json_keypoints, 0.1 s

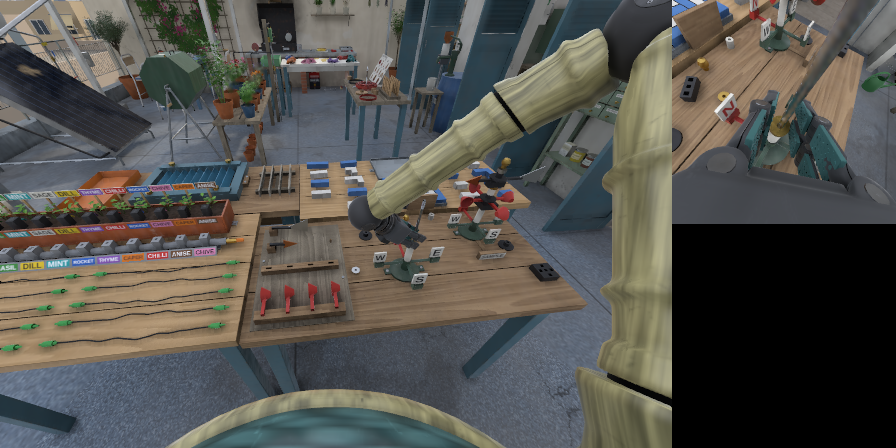R 662 -232 155, 29 -71 -65, -93 -38 -1, 25. Base. Camera 134 0 677, 75 0 -66, 1 -100 0
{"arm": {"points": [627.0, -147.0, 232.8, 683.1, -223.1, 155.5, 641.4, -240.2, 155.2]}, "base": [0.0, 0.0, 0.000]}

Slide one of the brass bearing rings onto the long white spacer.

{"arm": {"points": [627.2, -147.3, 231.6, 691.2, -220.0, 154.3, 633.6, -243.7, 153.9]}}
